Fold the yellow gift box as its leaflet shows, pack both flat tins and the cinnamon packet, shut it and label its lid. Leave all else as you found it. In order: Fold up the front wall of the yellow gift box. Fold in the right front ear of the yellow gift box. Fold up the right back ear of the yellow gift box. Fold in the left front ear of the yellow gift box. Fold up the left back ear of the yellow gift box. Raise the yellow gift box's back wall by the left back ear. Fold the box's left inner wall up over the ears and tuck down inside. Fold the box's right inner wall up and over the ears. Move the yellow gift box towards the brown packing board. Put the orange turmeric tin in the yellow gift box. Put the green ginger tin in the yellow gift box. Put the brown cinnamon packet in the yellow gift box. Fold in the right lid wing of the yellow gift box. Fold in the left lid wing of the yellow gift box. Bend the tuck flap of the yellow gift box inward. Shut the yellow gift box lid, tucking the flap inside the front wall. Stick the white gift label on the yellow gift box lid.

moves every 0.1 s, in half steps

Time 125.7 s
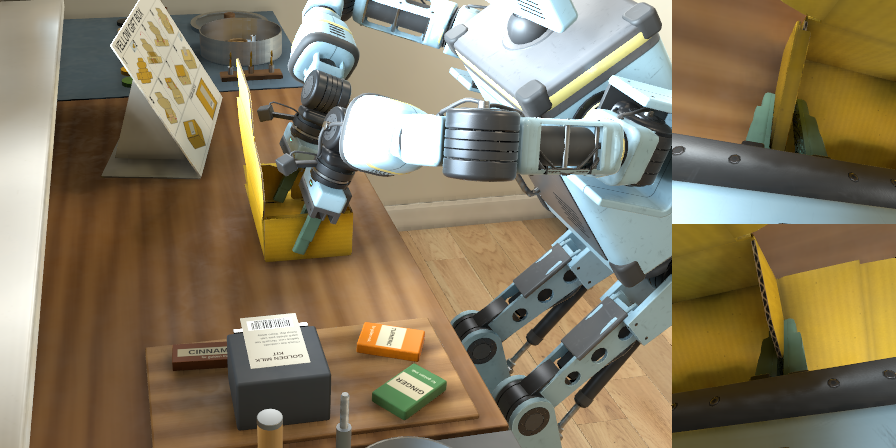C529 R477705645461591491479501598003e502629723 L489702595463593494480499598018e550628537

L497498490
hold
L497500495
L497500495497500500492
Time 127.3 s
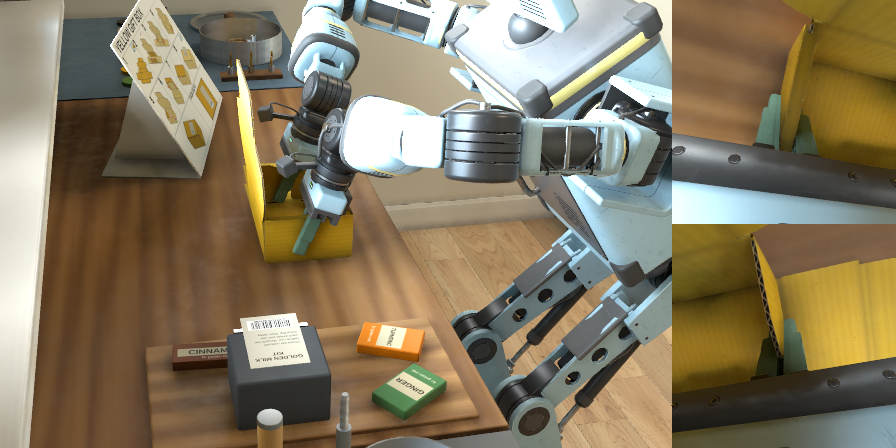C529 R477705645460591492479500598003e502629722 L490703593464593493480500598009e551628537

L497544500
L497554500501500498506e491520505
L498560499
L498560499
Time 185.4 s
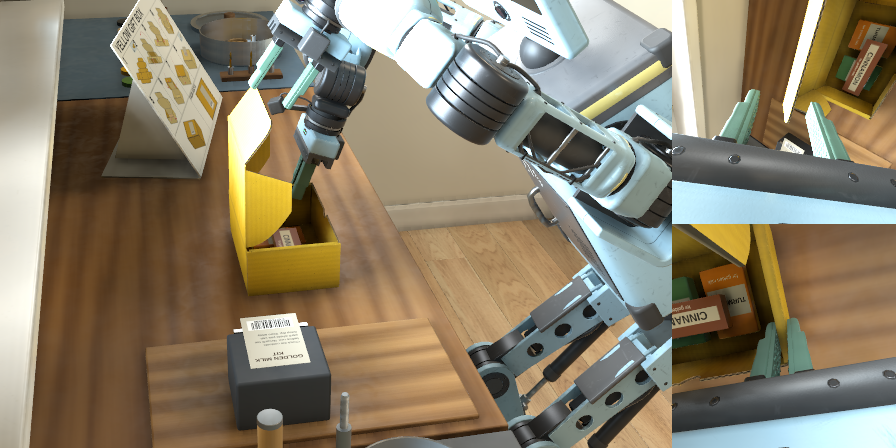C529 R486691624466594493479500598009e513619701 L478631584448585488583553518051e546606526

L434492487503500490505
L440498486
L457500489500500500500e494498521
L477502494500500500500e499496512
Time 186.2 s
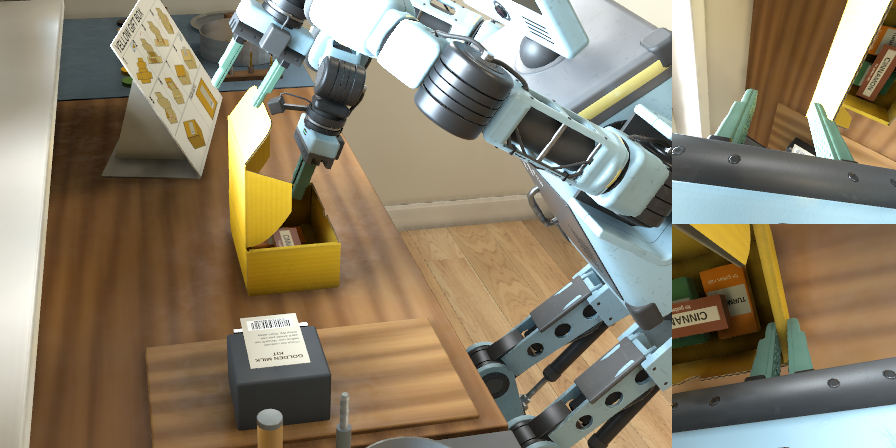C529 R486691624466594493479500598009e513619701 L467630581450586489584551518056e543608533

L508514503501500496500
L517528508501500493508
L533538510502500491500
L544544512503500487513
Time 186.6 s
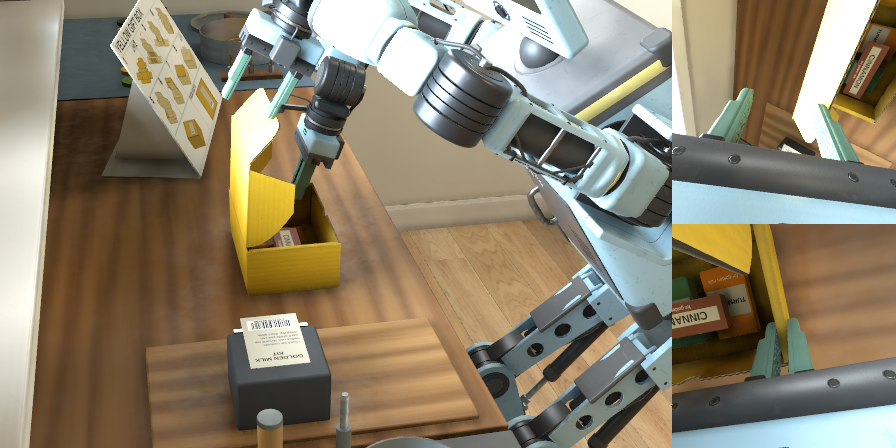C529 R486691624466594493479500598009e513619701 L472637583455589490587546519069e542610531

L547546509504500485500
L545550510504500482507
L538556507504500478500e496516489
L528562507506500477496
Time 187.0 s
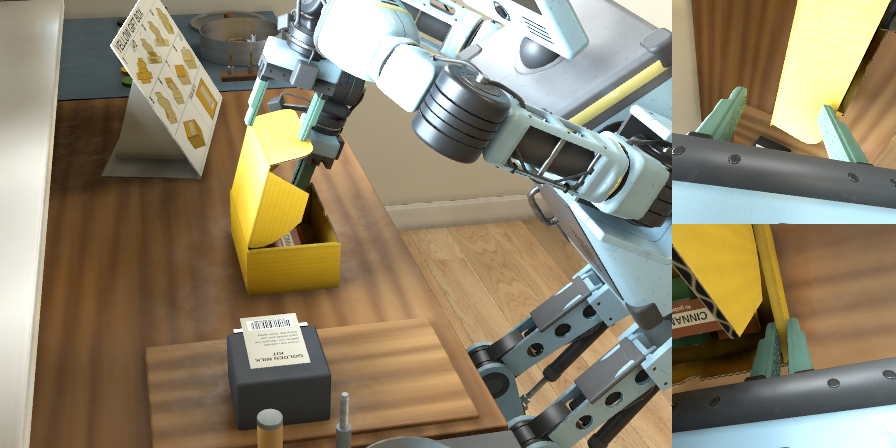C529 R486691624466594493479500598009e513619701 L482648585468595493592533520075e541613527

L513566503506500477500
L498570499504502475475
L493564499504502472500
R500516500501500496506 L496552499505500474488
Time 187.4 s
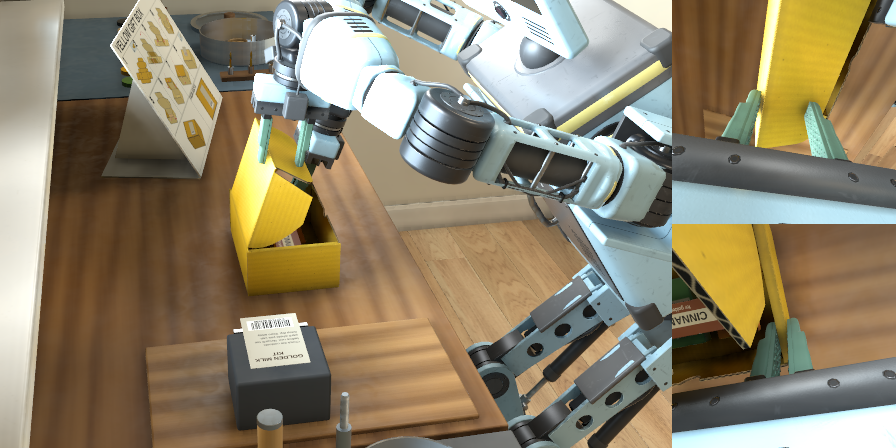C529 R486691624466594493479500598009e513619701 L483660585487599497597514521047e538621528

R500514500 L497536500504500482500
R502508501502500497518 L500530500500500490500
R500486500498500499500 L498518499
R506472502498500499506 L500516500500500497500
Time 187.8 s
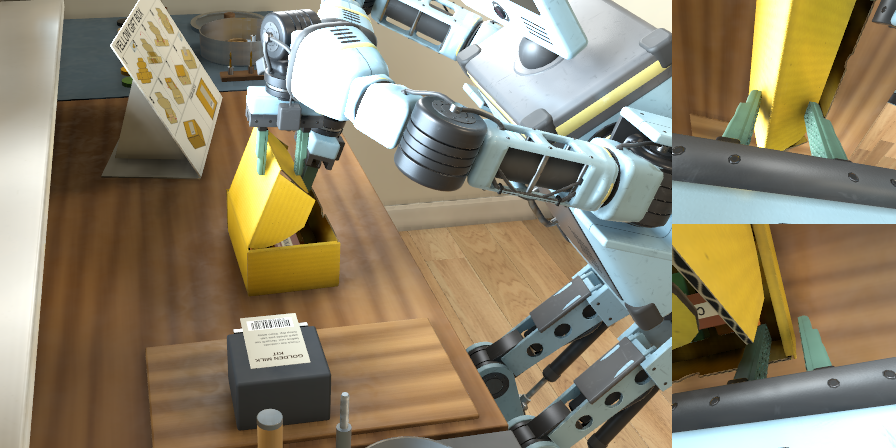C529 R487692624467594493479500598031e513619701 L483663585492600498597508522047e536624529

R514448508498500499500 L504522501501502493500
R518430519497500498497e519490538 L508530503500502490508
R509434543496498489500e523506561 L512542504502500491500
R494450569498498480495e526522574 L515552507501500496510
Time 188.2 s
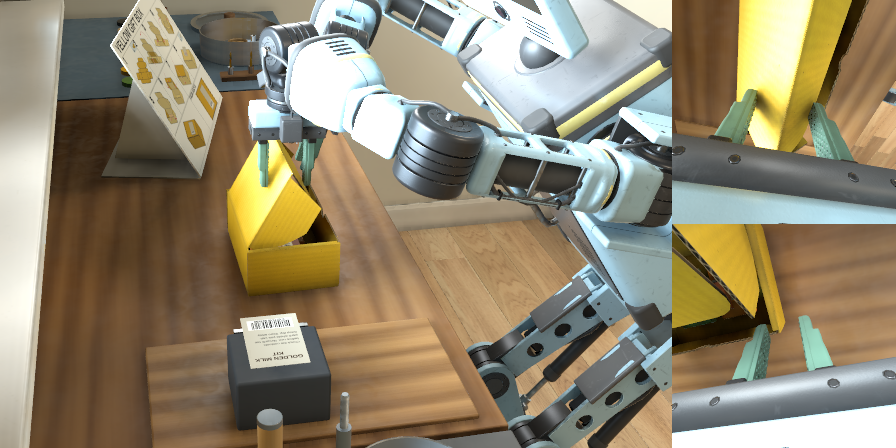C529 R489678631473596490478503597027e517618709 L485670586498600500598502521061e536627529

R482462588499500476500 L513556505497500508500
R477472594501500473500 L511552506496500518504e504510478
R481478579502498478500 L515548507498500516500
R486484557501498486500 L521542506497502510500
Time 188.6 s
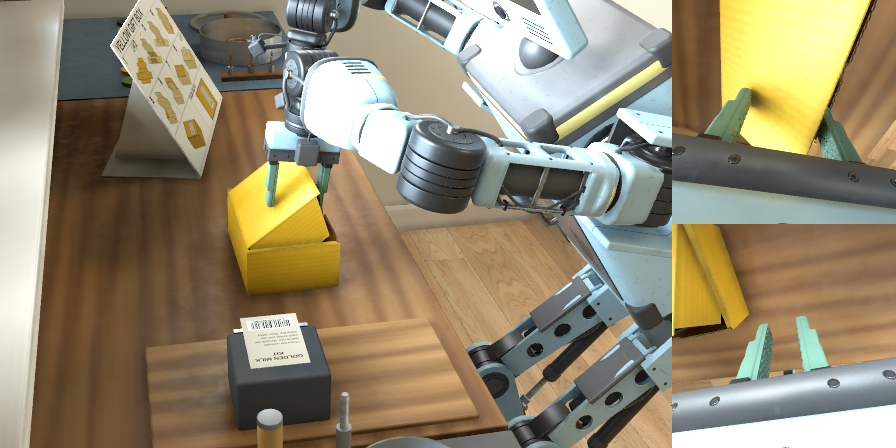C529 R486672649489599490478508597027e523622723 L489679588487599497597513521067e536630524

R492494529502500491500 L516532505500502500500
R495500509501502496497 L509522505501500493505
R498502499501500498497 L506514502503500490500
R498502499500500500500 L503512502502500491500
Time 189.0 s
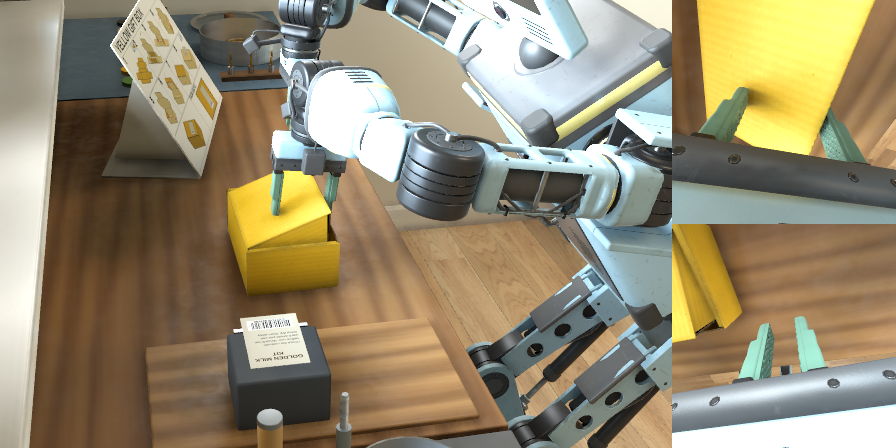C529 R485671651492599490478508597024e524623725 L491683588490599498597511521073e536632523

L502510501502500491500
L502508501500502490507
R500500500 L504508501501502488500
L504508501503500487507
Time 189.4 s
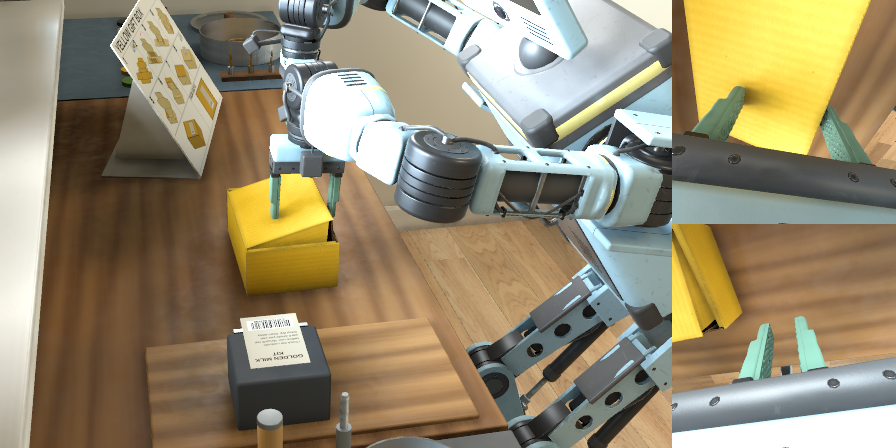C529 R485671651492599490478508597024e524623725 L492684588496600499598504521086e536633524

L506514502504500485500
L509520502504500482500
L506520502503500487500
L503514502501500493500
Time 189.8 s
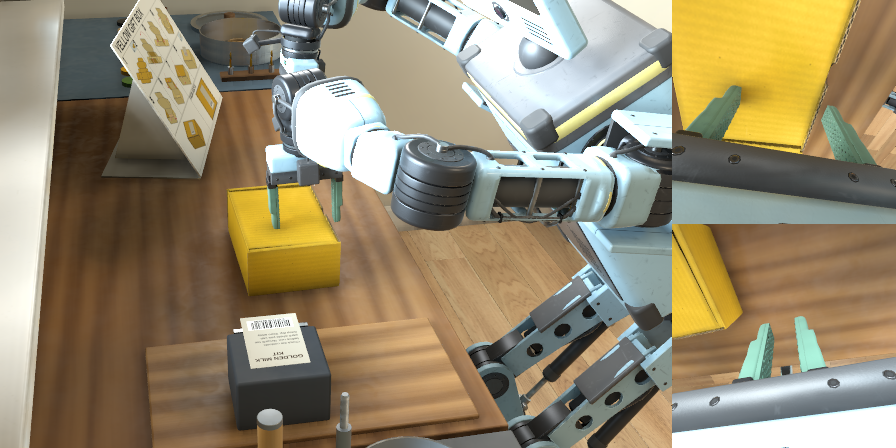C529 R485671651492599490478508597024e524623725 L493687589505600501598495521087e535636525

L502508501
hold
hold
L502488501
L501466498501498496500
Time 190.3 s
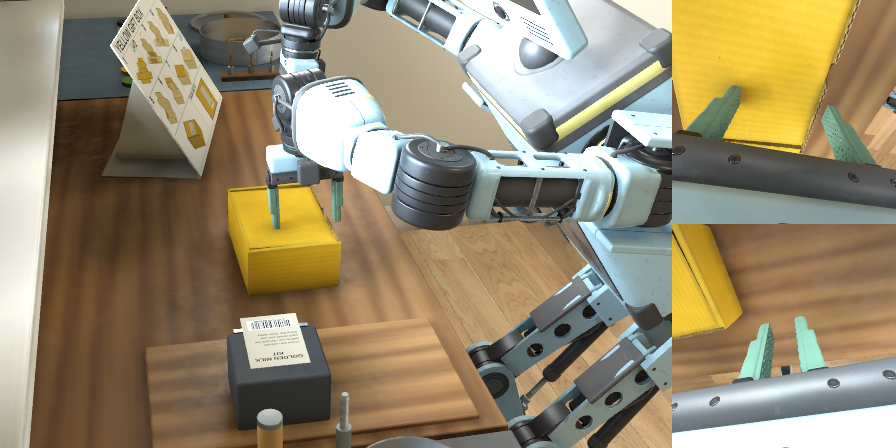C529 R485671651492599490478508597024e524623725 L494686589506600501598494521087e535636525

L497446488495490496500e505464507
L492444471488476499500
L490460449477458500500
L486478430466444501500e507466508
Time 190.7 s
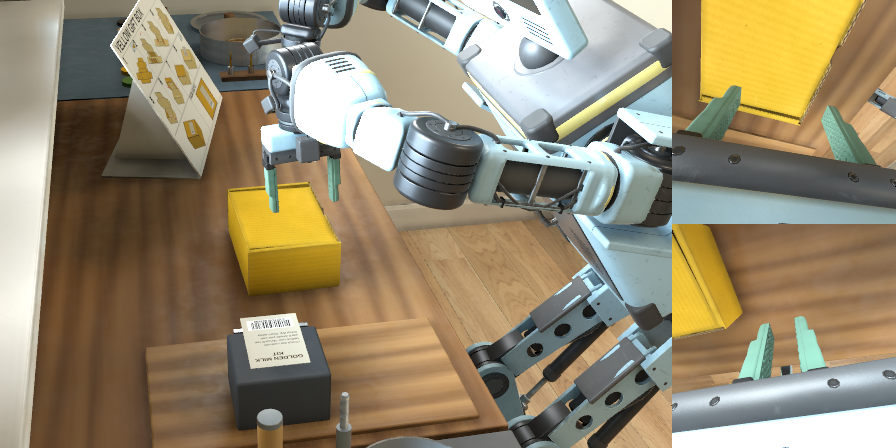C529 R485671651492599490478508597024e524623725 L492676582508599493592496539087e536629526

L482486422461438505500e512448514
L482484422460438509500e510452516
L485484422460438515500e509460515
L485486422461440518500e509462517
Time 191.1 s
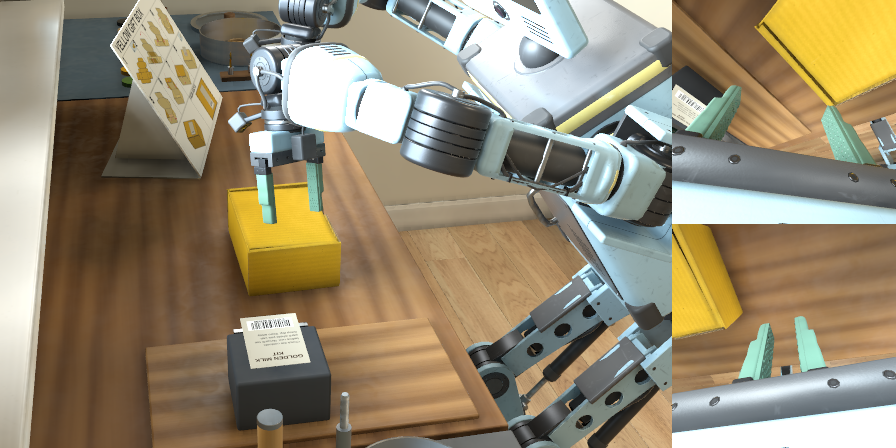C529 R485671651492599490478508597024e524623725 L489673565511594468564518575087e538619529

L483486421460442522500e505474517
L483488421457444525490e503486512
L482498420461448528500e499496507
L480508418465454528467e500502500
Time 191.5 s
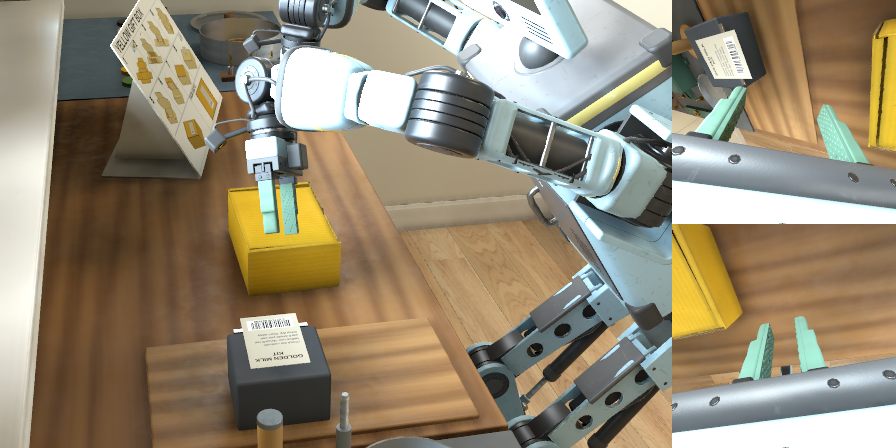C529 R485671651492599490478508597024e524623725 L485671548513583445522551583077e539615531

L481522414469460527500e499510492
L483532415472466526467
L485530432478476521500
L490522451486484514500
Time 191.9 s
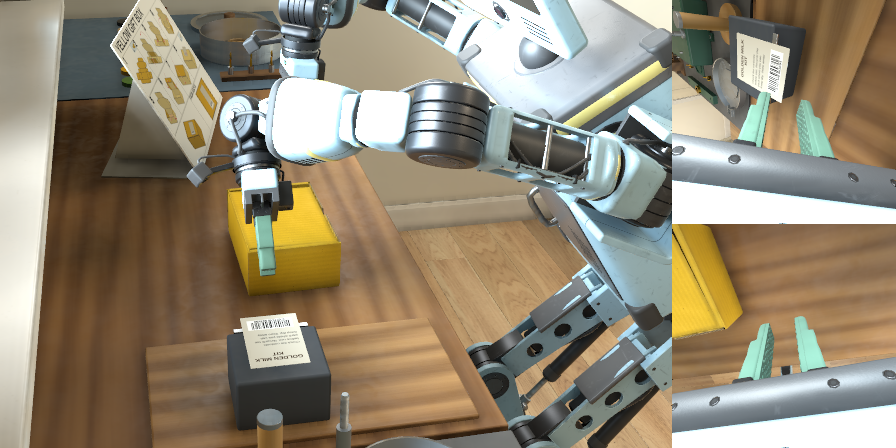C529 R485671651492599490478508597024e524623725 L482676532514573434493568573030e538619529

L494512475491492508500
hold
L500500500500500500500
hold
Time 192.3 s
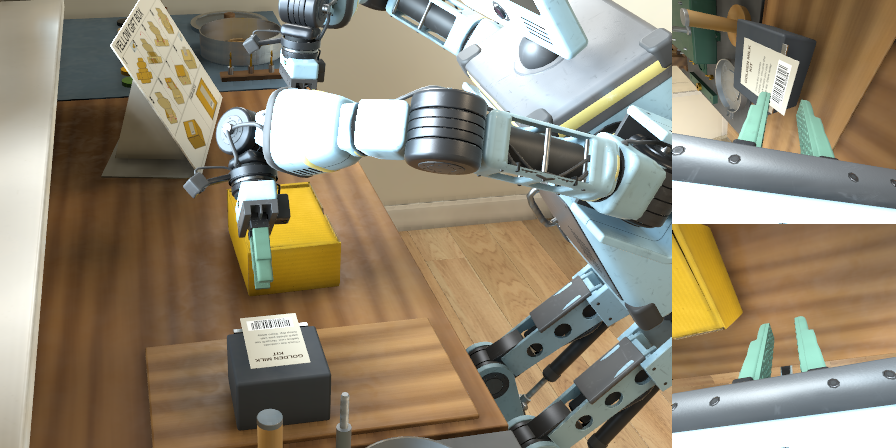C529 R485671651492599490478508597024e524623725 L481678527515570430485571569030e538620529

hold
hold
L500500503
hold
L502500501
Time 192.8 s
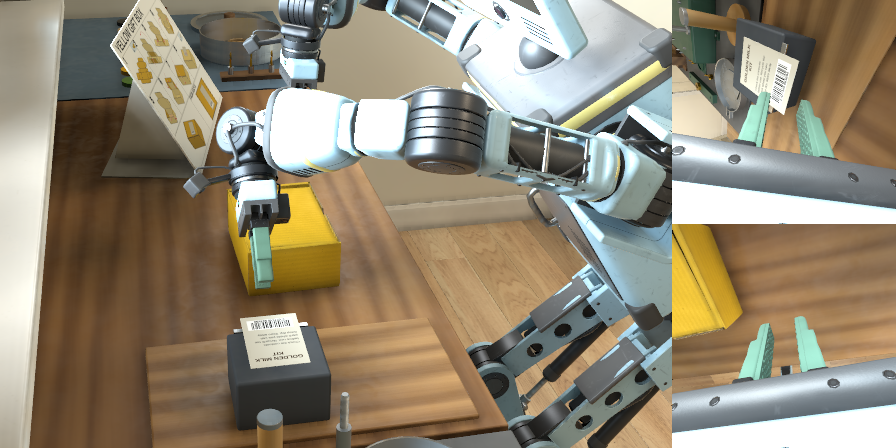C529 R485671651492599490478508597024e524623725 L481678527515570431485571569030e538620529

hold
hold
hold
L502510494
L503520487500500500495
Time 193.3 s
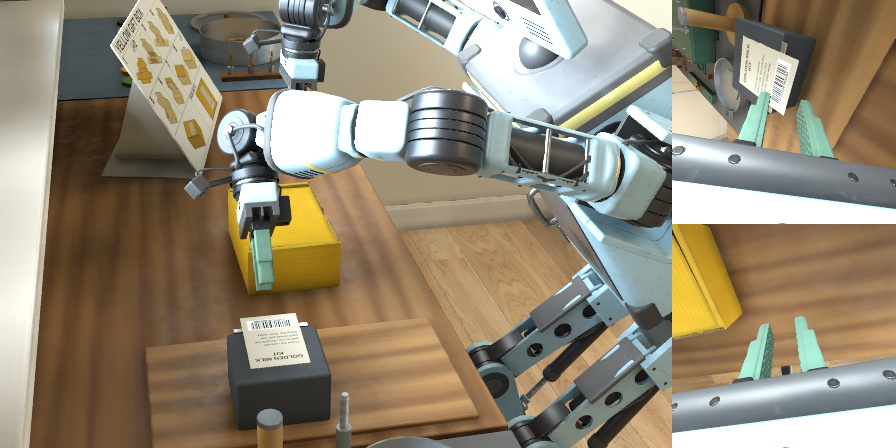C529 R485671651492599490478508597024e524623725 L481679527515570431485571569027e538620528

L503532477
L505538471
L506532469
L505518471e506502482
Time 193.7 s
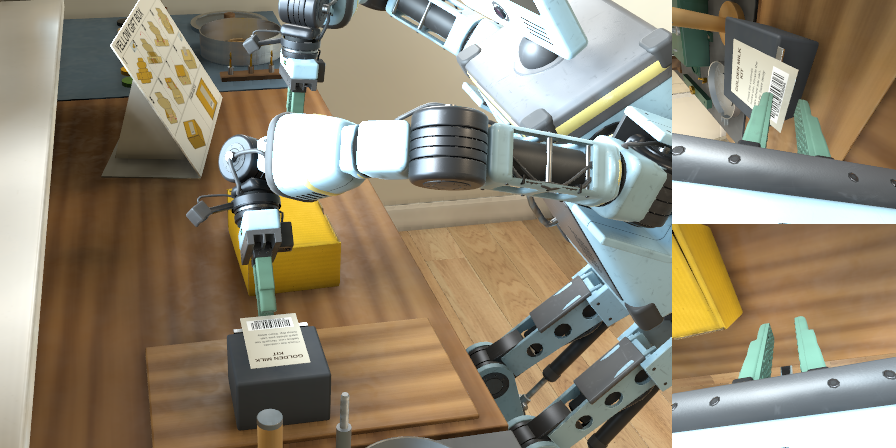C529 R485671651492599490478508597024e524623725 L482686520515570431485571569025e538624523

L504506475e507494488
L504500482500500500493
L502494491
L500490497500500500488
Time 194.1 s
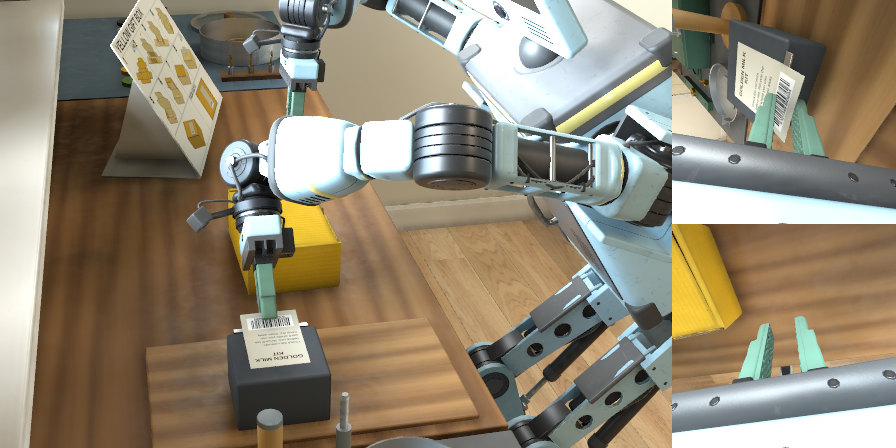C529 R485671652492599490479508597024e524623725 L483686518515571431486571569018e540623522

L500490500
L501496498500500500493
L500498500
L499508507
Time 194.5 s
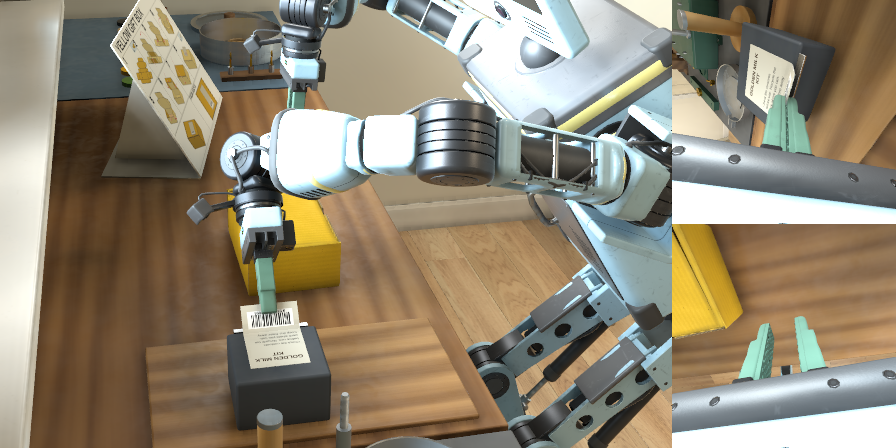C529 R485671651492599490478508597024e524623725 L483683517514569429485572568000e540621522

hold
hold
hold
L499504512
L497494513
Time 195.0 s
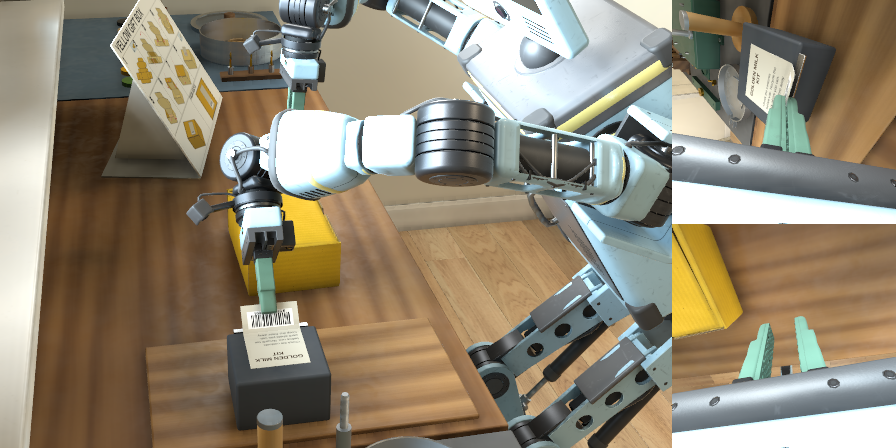C529 R485671651492599490478508597024e524623725 L483683517515568429486573567000e540621522

L498470516500500500500
L498444516491498498500
L499430512485498496500
R498500499500502500500 L500424510481500495500e499468540
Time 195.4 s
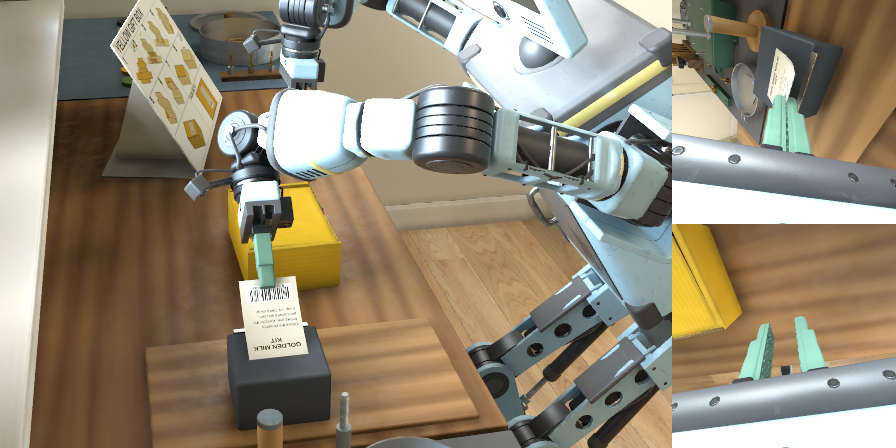C529 R485671652492599490479508597024e524623725 L482672520516564425487577563000e540618526

R492500494500512500500 L499426514478502496500
R483498489500528497495 L498430522480506497500
R473494479498546493500 L501450544490520497500
R465494473498560493493e479482458 L504470566498534499500
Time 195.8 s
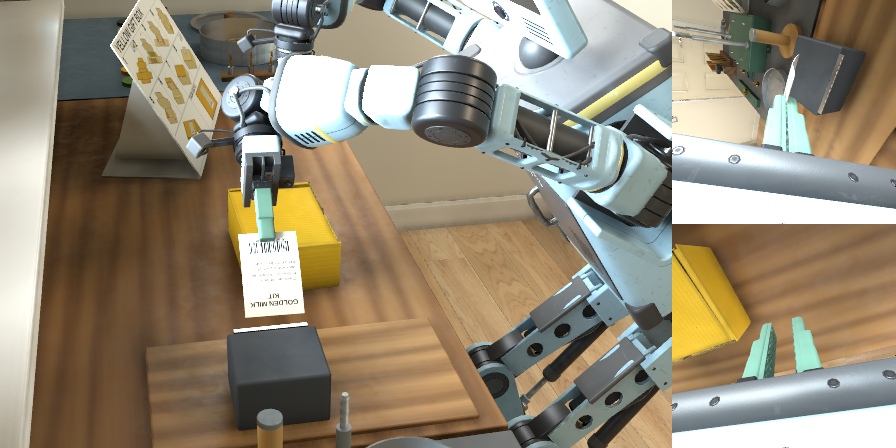C529 R481670649493599491499509600019e521622721 L482658525512554416493584553000e541611533

R461494469498568493500e481480457 L506486586506548499500
R461492469497570495496e480482454 L506494599510554500500
R462492470497568495500e482486455 L505500601507556501500
R461492469498568493500e483486451 L504504602506558502500
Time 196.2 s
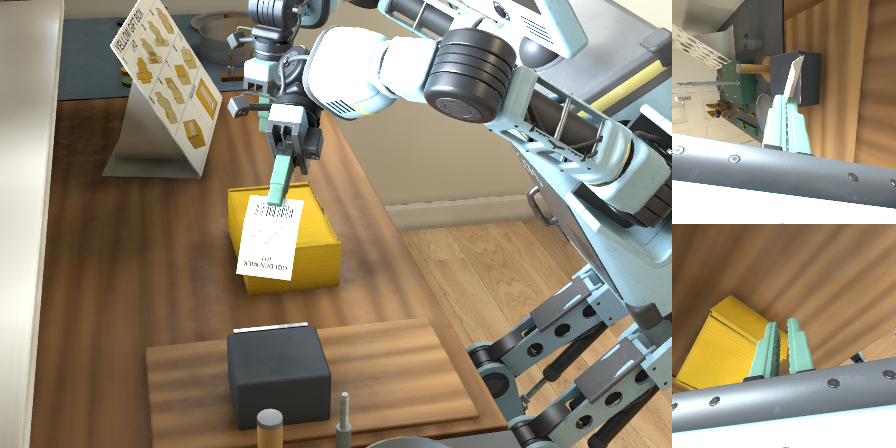C529 R474669643494600492543510590011e517618711 L483656543484557420511582556000e545603535

R461492469498568493500 L504506602503558502500
R461492469498568496489 L503508596500556503500
R461492469498570496500 L500512597498556503500e495504506
R462494470498566496500 L499516596496556505500e488514506
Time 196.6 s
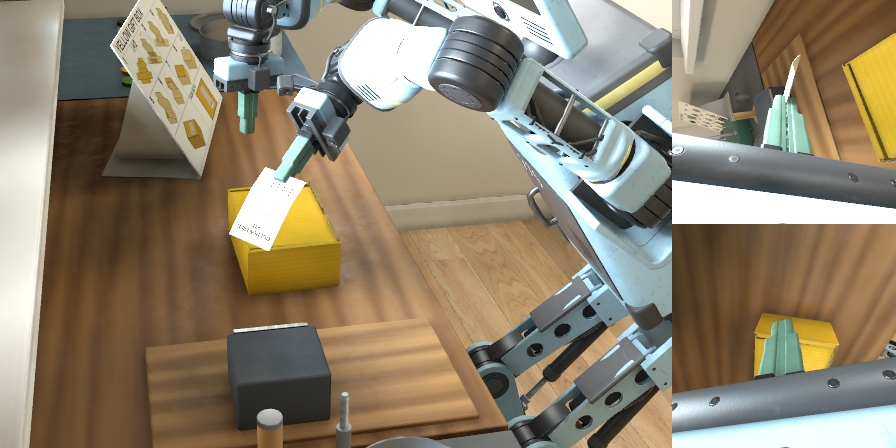C529 R464667636495600494586507551000e513616700 L484658568447557437535582545000e546601537

R470496477498552496500 L497520594494554508500e479528504
R480496484500536497500 L497522594493554509500e478530508
R491498493500518500500 L497522594491552511500e476536511
L497520592492550514500e479532517
